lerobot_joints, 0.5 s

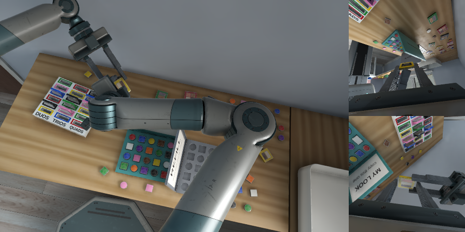R joints 89 32 -93 130 -135 87 -32, 611 -70 270, 66 12 -74, 53 63 57, 66. L joints 84 14 -86 57 138 -87 90, 629 -53 276, -53 -62 -58, 76 -65 0, 51. Torso joints 710. Camera 251 -254 978, 38 -2 -93, 14 -99 7
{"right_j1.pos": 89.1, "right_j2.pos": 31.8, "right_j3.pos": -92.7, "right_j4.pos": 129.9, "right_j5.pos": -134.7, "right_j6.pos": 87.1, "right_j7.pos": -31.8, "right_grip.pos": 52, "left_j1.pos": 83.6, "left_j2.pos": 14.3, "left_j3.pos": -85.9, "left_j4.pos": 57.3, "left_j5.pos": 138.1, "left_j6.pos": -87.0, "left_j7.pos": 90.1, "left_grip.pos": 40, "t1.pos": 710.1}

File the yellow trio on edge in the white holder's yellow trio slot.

{"right_j1.pos": 90.7, "right_j2.pos": 36.2, "right_j3.pos": -93.1, "right_j4.pos": 131.6, "right_j5.pos": -131.2, "right_j6.pos": 84.9, "right_j7.pos": -36.5, "right_grip.pos": 66, "left_j1.pos": 84.6, "left_j2.pos": 14.8, "left_j3.pos": -86.1, "left_j4.pos": 54.2, "left_j5.pos": 135.2, "left_j6.pos": -90.0, "left_j7.pos": 84.0, "left_grip.pos": 35, "t1.pos": 712.0}
